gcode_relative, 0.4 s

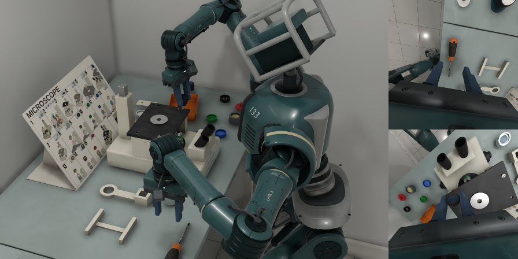R 351 -167 229, -13 0 -99, 56 83 -7, 28. L 333 318 176, 0 0 -100, 95 -30 0, 48. Base. Camera 142 1357 1161, 9 -82 -56, -99 -11 -1

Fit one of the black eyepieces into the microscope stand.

T1 G91 G1 X-64.9 Y63.9 Z-10.0 A-2.9 B-2.7 C18.9 S0.0
